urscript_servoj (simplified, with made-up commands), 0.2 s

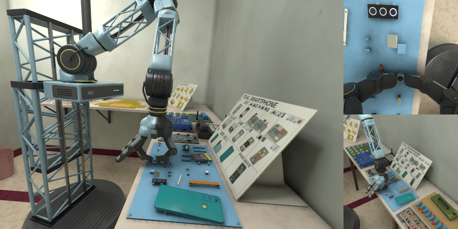R joints -16 51 -43 123 65 35 91, 554 -182 13, -2 -1 -100, -97 -22 2, 12, tips 0 -19 158, 30 123 159, 0 16 160, -30 124 157. Torso joints 531. Camera 740 -684 314, -25 94 -22, 96 27 6
servoj([-0.2792, 0.8915, -0.7551, 2.1416, 1.1400, 0.6158, 1.5935])
rq_move(236)
set_thumb([0.000, -0.019, 0.158])
set_index([0.030, 0.123, 0.159])
set_middle([0.000, 0.016, 0.160])
set_ring([-0.030, 0.124, 0.157])
set_torso([0.531])

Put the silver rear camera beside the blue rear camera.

rq_move(239)
set_thumb([0.000, -0.018, 0.158])
set_index([0.030, 0.125, 0.156])
set_middle([0.000, 0.014, 0.160])
